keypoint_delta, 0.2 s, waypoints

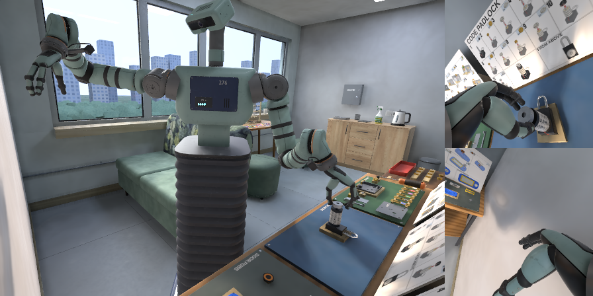R -471 22 645, 0 100 0, -3 0 -100, 81, tips 13 -10 103, 18 89 104, 3 90 105. L 364 320 625, -2 100 -1, -95 -1 32, 32, tips 13 -17 105, 20 -61 105, 6 -61 105. Base. Camera 421, 1 25 97, 100 -4 0

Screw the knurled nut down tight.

R499501499500499500500500500 L495501498494500487509500520t500500500 B500499500
